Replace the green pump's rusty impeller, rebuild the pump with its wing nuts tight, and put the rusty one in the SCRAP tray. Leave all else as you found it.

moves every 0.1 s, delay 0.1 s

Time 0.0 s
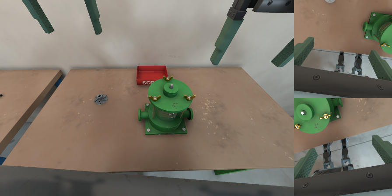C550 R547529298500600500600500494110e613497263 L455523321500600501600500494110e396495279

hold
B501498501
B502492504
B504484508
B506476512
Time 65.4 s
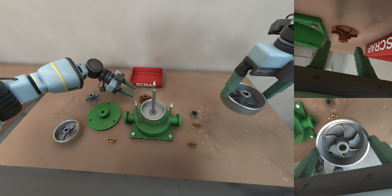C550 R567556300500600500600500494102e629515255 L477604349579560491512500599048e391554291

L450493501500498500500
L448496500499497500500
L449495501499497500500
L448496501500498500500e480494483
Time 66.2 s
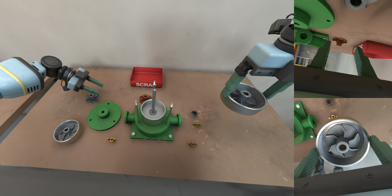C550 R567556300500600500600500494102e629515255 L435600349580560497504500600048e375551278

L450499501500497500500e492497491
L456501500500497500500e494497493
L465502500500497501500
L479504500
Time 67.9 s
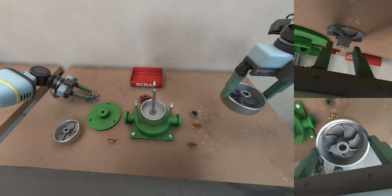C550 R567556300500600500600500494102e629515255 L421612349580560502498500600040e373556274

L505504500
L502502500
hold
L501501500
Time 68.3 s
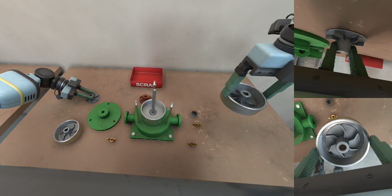C550 R567556300500600500600500494102e629515255 L423613349580560502498500600025e373557275

L500501500
L500499500
L500495500
L500488500
L501480499500501500500
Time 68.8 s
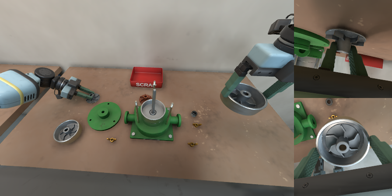C550 R567556300500600500600500494102e629515255 L423612349580560502498500600025e373557275

L503475497500503500500e497487500
L510474496500504500500e498486501
L517475494500506500500e500488502
L526471490500508499500
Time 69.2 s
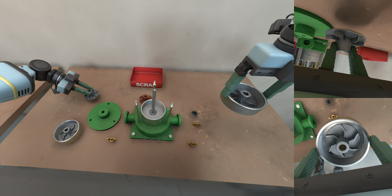C550 R567556300500600500600500494102e629515255 L426602348580561498503500600025e372552274

L534464486500509499500
L538462484500510500500
L539462484500510500500
L541463484500510499500e508485510
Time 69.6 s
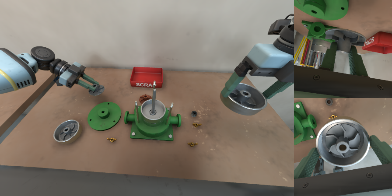C550 R567556300500600500600500494102e629515256 L442585341578561486518500598025e373546277

L541464484500509499500
L541464484500509500500
L541464484500509500500
L541465483500510499500
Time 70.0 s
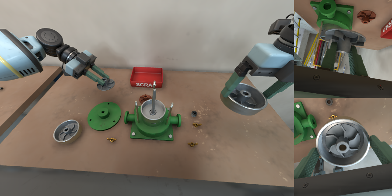C550 R567556300500600500600500494102e629515255 L460570334575561475532500595025e378540282

L542466482500510499500e521485518
L542467483500509500500e523482517
L542468482500509500500e526485518
L540471482500510499500e527487517
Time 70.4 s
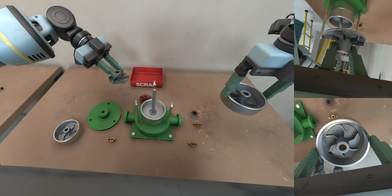C550 R567556300500600500600500494102e629515256 L479556327571561464545500589025e388533290

L537478483499509500500e526490515
L527483487500507500500e520490510
L516492491500505499500
L507496496
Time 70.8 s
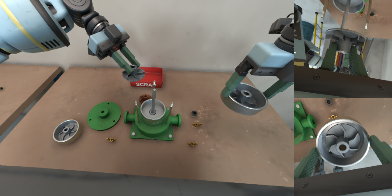C550 R567556300500600500600500494102e629515256 L490549321567561457554500584025e396530294

hold
L500499500500500500500
hold
L500499499
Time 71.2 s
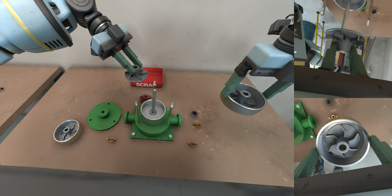C550 R567556300500600500600500494102e629515255 L491549321567560456555500583025e397530295

L505500496
L512501491
L523502483
L530502478
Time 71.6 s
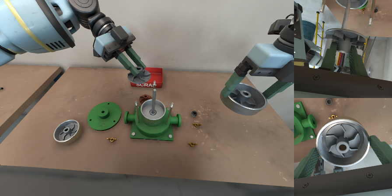C550 R567556300500600500600500494102e629515255 L495549318567560456555500583025e398530295

L528504480
L521505485e508497503
L511508492
L503511497
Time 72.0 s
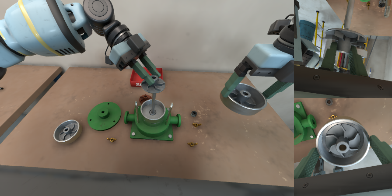C550 R567557300500600500600500494102e629515256 L506552311567560456555500583025e403529298

L500514499
L500514500
L499518500
L499524500
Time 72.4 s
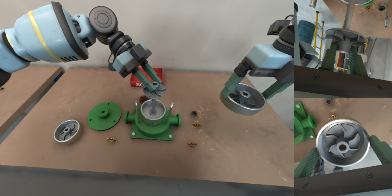C550 R567557300500600500600500494102e629515256 L507558310567560456555500583025e402532298

L499533500
L499541500e500518501
L499545500e501520501
L499544500e500520500
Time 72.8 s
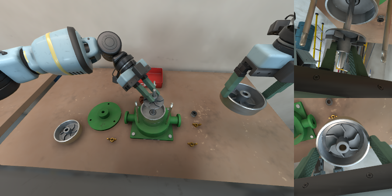C550 R567557300500600500600500494102e629515256 L506573310567560456555500583025e402539298

L499536500
L500526500
L500517500
L499512500
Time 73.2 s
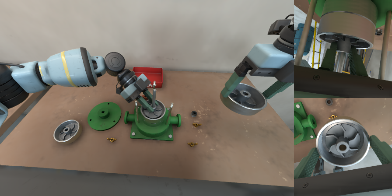C550 R567556300500600500600500494102e629515256 L507588310567560456555500583025e402546298

L499505500
hold
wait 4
L499499500
hold
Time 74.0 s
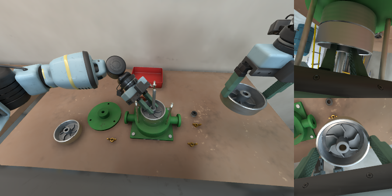C550 R567556300500600500600500494102e629515256 L506590310567560456555500583025e402548298

hold
L499499500500500500523
hold
L499498500
L499498500
L496494502
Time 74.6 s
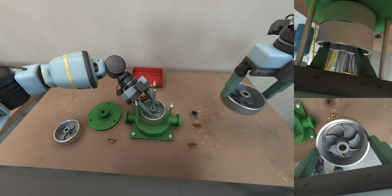C550 R567556300500600500600500494102e629515256 L506589311567560456555500584048e402548298

R499498500 L491489505
R493497501 L485481510
R484495503 L480474513
R471492506 L480469513
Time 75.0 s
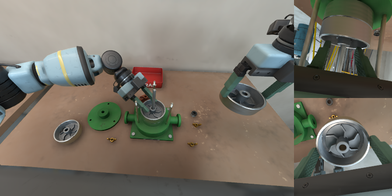C550 R566556300500600500600500494102e628515256 L503585313567560456555500584048e400546297

R459489509 L482471510501501501500e493483497
R451487510 L485478507502503502500e499483500
R448486510 L485488502503506504540
R446487511e456481528 L479496497504509506540
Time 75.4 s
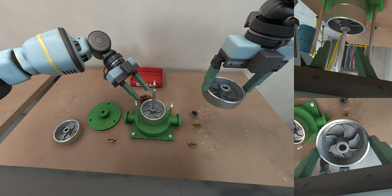C550 R550553304500600500600500494102e617509267 L495573317565562456557500582048e397539296

R446490511e453483526 L472502494506511507540
R446492510e453486523 L464507492507513508540
R446496508e453490520 L458510490508514509533
R448500507e454493517 L455512488509514509500
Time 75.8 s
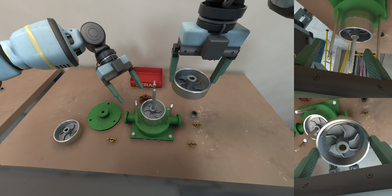C550 R527549308500600500600500494102e598502279 L483573315551571452569499573092e394536294

R454503506e458497514 L455513488510514509500
R466503504 L454513488510515508500
R480503502 L454515488510515507500
R492501501 L454515488511515506500
